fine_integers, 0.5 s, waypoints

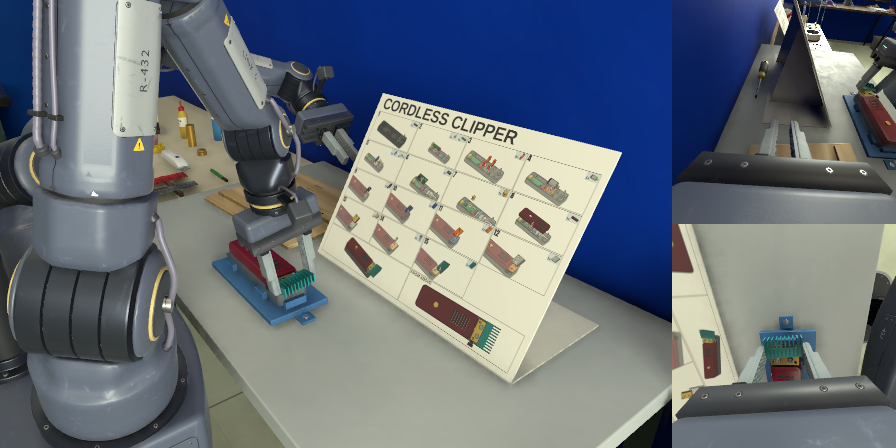R 333 -77 61, 15 0 -99, -99 -1 -15, 50. L 595 142 131, 0 -87 -50, -100 -1 0, 16. Base. Camera 17 -665 469, 50 74 -44, 82 -57 -3
33280,-7675,6085,-21503,21391,-1629,5022,59505,14171,13058,15901,-15797,9142,1593,0,0,0

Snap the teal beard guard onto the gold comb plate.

33683,-7654,5757,-22175,22038,-406,4036,59485,14160,13062,15905,-15818,9147,1593,2,-4,4
